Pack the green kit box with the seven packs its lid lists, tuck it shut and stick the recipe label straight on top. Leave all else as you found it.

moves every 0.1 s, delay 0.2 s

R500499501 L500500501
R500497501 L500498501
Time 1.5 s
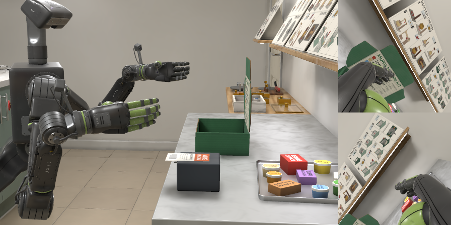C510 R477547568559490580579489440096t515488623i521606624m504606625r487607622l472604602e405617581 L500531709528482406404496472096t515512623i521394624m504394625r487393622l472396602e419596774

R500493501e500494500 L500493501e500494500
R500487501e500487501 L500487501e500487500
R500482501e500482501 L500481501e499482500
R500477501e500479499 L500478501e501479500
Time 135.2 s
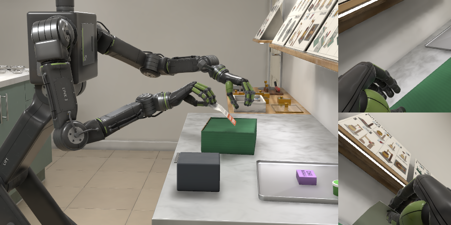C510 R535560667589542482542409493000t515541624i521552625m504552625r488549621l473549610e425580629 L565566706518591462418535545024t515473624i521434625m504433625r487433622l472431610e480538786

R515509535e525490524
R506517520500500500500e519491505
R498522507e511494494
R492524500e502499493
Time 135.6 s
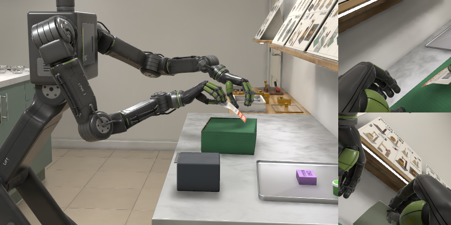C510 R546562688588543480542410492000t515541624i521552625m503552625r488549621l473549610e440576643 L565566706518591462418535545024t515473624i521434625m504433625r487433622l472431610e480538786

R490521500e496502497
R490518501e494503500
R492513501e496502501
R495509500
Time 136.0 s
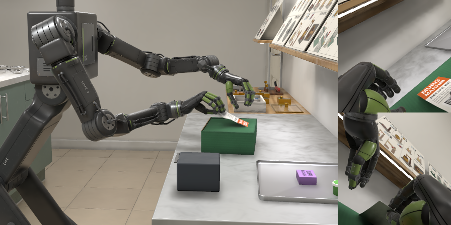C510 R544573690588543480542410492000t515541624i521552625m503552625r488549621l473549610e441575641 L565566705518591462418535545024t515473624i521434625m504433625r487433622l472431610e480538786

hold
hold
hold
hold
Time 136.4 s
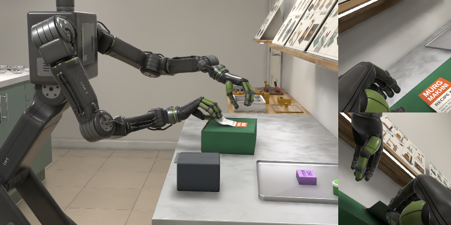C510 R542577690588543480542410492000t515541624i521552625m503552625r488549621l473549610e440576642 L565566706518591462418535545024t515473624i521434625m504433625r487433622l472431610e480538786

hold
hold
R498499498
hold
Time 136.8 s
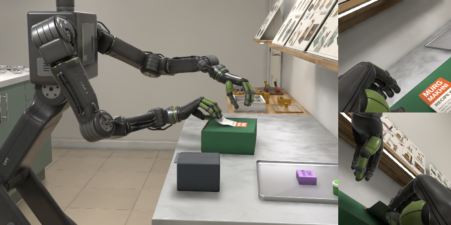C510 R542577690588543480542410492000t515541624i521552625m503552625r488549621l473549610e440576641 L565566706518591462418535545024t515473624i521434625m504433625r487433622l472431610e480538786

hold
hold
Rt500511496i500493498m501496498 L499500493500499500500
L499502484500498500500
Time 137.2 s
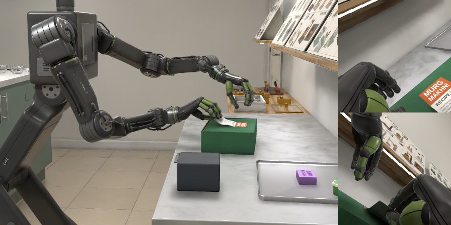C510 R542577690588543480542410492000t515541624i521552625m503552625r488549621l473549610e440576641 L565566706518591462418535545024t515473624i521434625m504433625r487433622l472431610e480538786

L499505473500497500500
L499507465500496500500
L499508461500496500500
L499509463500496500500e507509470
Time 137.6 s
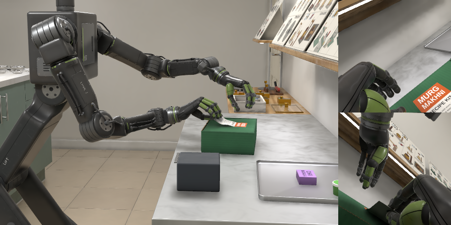C510 R542577690588543480542410492000t515541624i521552626m504552625r488549621l473549610e440576641 L565568698519591462417535542024t515473624i521434625m504433625r487433622l472431610e481540782

L499512472500497499500e504508476
L499515483500498499500
L498515492
L499512497
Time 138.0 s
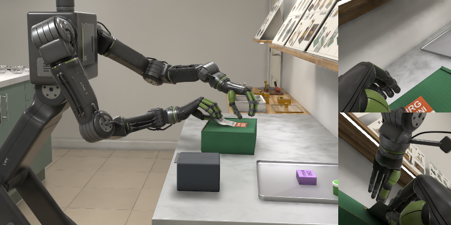C510 R542577690588543480542410492000t515541624i521552626m504552625r488549621l473549610e440576641 L565573684521591463415535538024t515473624i521434625m504433625r487433622l472431610e484544770

L499510500
L499511500
R500499499
Lt499505501
